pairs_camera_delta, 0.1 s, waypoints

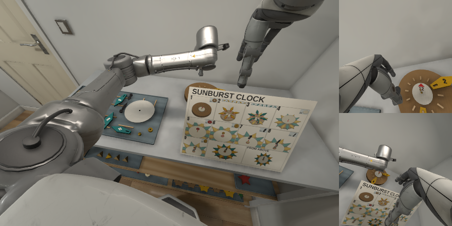R 172 -109 295, 0 65 76, 44 -68 59, 104, tips 9 -10 133, 25 112 135, 7 113 135, -11 113 131. L 159 -226 688, 14 62 77, 22 74 -63, 19, tips 16 -26 122, 17 -75 124, 7 -47 79, -11 -43 71. Base. Head 26 49. Camera 1401, 0 -65 -76

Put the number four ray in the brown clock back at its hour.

R: position x=+0 y=+0 z=+1 rotation rx=+0.1 ry=+0.1 rz=+0.0 thumb thumb_x=+0 thumb_y=+0 thumb_z=+0 index index_x=+0 index_y=+0 index_z=+0 ring ring_x=+0 ring_y=+0 ring_z=+0 | L: position x=-110 y=+1 z=-14 rotation rx=-1.4 ry=-2.1 rz=+1.9 grip=-1 thumb thumb_x=+0 thumb_y=+1 thumb_z=+0 index index_x=+0 index_y=+0 index_z=+0 middle middle_x=+0 middle_y=+0 middle_z=+0 ring ring_x=+0 ring_y=+0 ring_z=+1 | base forward=+0 left=+0 turn_left=+0.0
